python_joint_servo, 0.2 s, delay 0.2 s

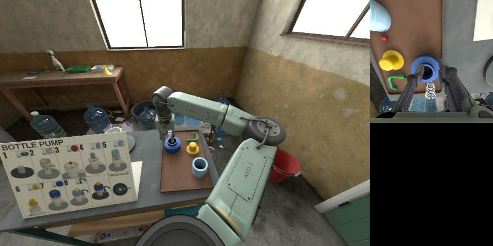R joints 52 98 -82 112 -80 94 -115, 682 38 108, 1 0 -100, 8 100 0, 34. Torso joints 610. Base. Camera 241 -8 589, 76 -7 -65, -10 -100 0
arm.servo_j([0.905, 1.704, -1.437, 1.948, -1.403, 1.638, -2.008])
arm.gripper.move(0.034)
torso.move(0.610)
base.move(0.000, 0.000, 0.000)

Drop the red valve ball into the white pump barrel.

arm.servo_j([1.189, 1.662, -1.441, 2.108, -1.424, 1.632, -2.095])
